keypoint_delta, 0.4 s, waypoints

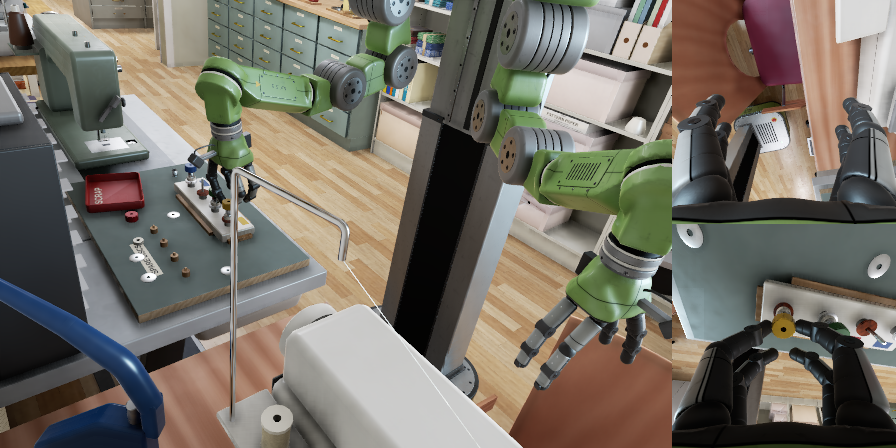R -156 523 927, 9 99 11, -76 0 65, 22, tips 19 -19 147, 18 19 146, -18 14 145, -18 -15 146. L 367 444 458, 0 100 0, -93 0 -38, 126, tips 18 74 147, 18 -74 147, -18 -74 147, -18 74 147. Base. Camera 625, 6 52 85, 99 -12 0

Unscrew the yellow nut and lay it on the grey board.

R500500500486501517505501489t500506498i501492497m500496498r500504498 L500500500 B500500500
